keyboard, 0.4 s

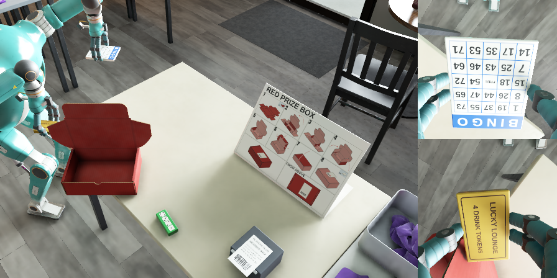R -558 951 986, 1 100 -1, 17 1 99, 52, tips 0 -37 145, 12 32 146, -12 32 146. L -449 926 1428, 0 100 1, 14 -1 99, 94, tips 0 58 146, 12 -53 147, -12 -52 147. Base. Camera 1913, 1 72 70, 100 -2 0

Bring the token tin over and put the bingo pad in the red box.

R> x15 L> x15 B -24 -70 2.3
